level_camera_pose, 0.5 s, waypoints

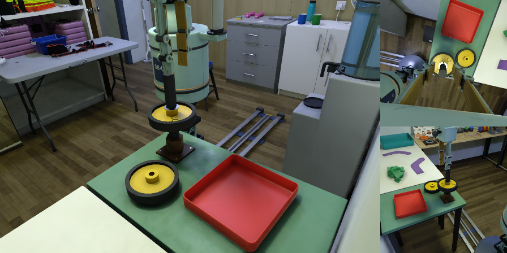R -50 221 712, 2 100 -1, -55 0 -84, 60. Camera 553, -2 53 85, 100 5 0
R487555428502600499445500416060

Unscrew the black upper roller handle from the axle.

R480555433500600500438500422060
